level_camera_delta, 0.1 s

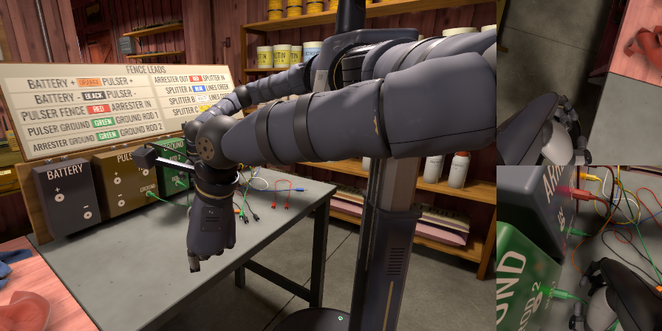R -240 384 989, -61 79 -3, 65 52 56, 15, tips 14 26 106, 18 67 108, 7 44 66, -10 43 58, -22 41 52. L -104 287 447, -29 61 74, -3 -77 63, 17, tips 17 -25 107, 17 -69 108, 7 -44 75, -10 -41 66, -21 -39 59. Base. Camera 471, -1 31 95, 100 2 0

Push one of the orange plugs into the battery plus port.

R540468481492473504502t501498500i499503500m500499507r500498505l500499504 L500504513492464498499t500500500i500500500m500500500r500500500l500500499 B500500500
